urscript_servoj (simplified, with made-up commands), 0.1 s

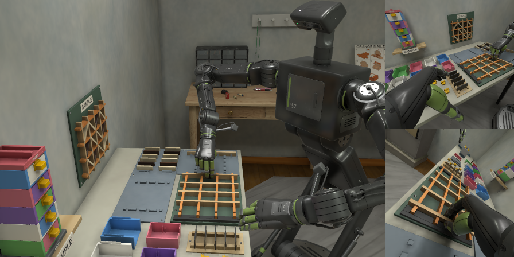R joints 79 66 -110 123 48 -29 29, 396 -175 31, 6 6 -100, 67 74 8, 2, tips 14 37 124, 25 53 126, 7 55 125, -10 35 64, -21 40 54. L joints 58 51 -48 65 117 -76 -35, 534 271 146, -26 -46 -85, -70 70 -16, 96, tips 15 12 123, 21 -106 124, 4 -106 125, -13 -107 122, -28 -104 102. Torso joints 417. Base. Camera 1103 815 731, -50 -78 -38, -84 54 -2
right: servoj([1.3713, 1.1537, -1.9143, 2.1478, 0.8311, -0.5001, 0.5075])
right: rq_move(249)
right: set_thumb([0.014, 0.037, 0.124])
right: set_index([0.025, 0.053, 0.126])
right: set_middle([0.007, 0.055, 0.125])
right: set_ring([-0.010, 0.035, 0.064])
right: set_little([-0.021, 0.040, 0.054])
left: servoj([1.0125, 0.8859, -0.8438, 1.1426, 2.0443, -1.3284, -0.6030])
left: rq_move(0)
left: set_thumb([0.015, 0.012, 0.123])
left: set_index([0.021, -0.106, 0.124])
left: set_middle([0.004, -0.106, 0.125])
left: set_ring([-0.013, -0.107, 0.122])
left: set_little([-0.028, -0.104, 0.102])
set_torso([0.417])
set_base([0.000, 0.000, 0.0000])

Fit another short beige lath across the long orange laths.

right: servoj([1.3747, 1.1564, -1.9149, 2.1496, 0.8358, -0.5001, 0.5035])
right: rq_move(255)
right: set_thumb([0.015, 0.044, 0.122])
right: set_index([0.024, 0.049, 0.125])
right: set_middle([0.007, 0.052, 0.124])
